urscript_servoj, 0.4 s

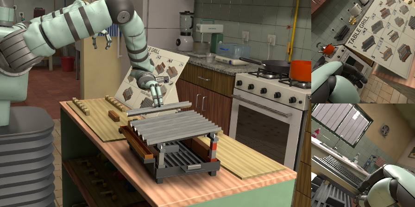R joints 122 44 -139 101 -136 136 -55, 454 -364 1019, 2 -61 -79, -36 -74 57, 0, tips 12 33 104, 18 43 105, 3 47 103. L joints 50 85 -18 99 120 -90 28, 509 371 1117, 0 -1 -100, -90 44 0, 40, tips 13 -13 104, 18 -65 105, 3 -66 105. Torso joints 249. Base. Camera -73 -1350 1340, 44 86 -27, 89 -45 4
servoj([2.1262, 0.7726, -2.4264, 1.7641, -2.3649, 2.3692, -0.9525]) # right
rq_move(255) # right
set_thumb([0.012, 0.033, 0.104]) # right
set_index([0.018, 0.043, 0.105]) # right
set_middle([0.003, 0.047, 0.103]) # right
servoj([0.8788, 1.4769, -0.3072, 1.7238, 2.0983, -1.5750, 0.4866]) # left
rq_move(129) # left
set_thumb([0.013, -0.013, 0.104]) # left
set_index([0.018, -0.065, 0.105]) # left
set_middle([0.003, -0.066, 0.105]) # left
set_torso([0.249])
set_base([0.000, 0.000, 0.0000])

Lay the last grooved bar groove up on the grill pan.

servoj([2.0910, 0.7763, -2.4107, 1.7625, -2.3768, 2.3493, -0.9078]) # right
set_thumb([0.016, 0.046, 0.099]) # right
set_index([0.017, 0.034, 0.101]) # right
set_middle([0.004, 0.043, 0.101]) # right
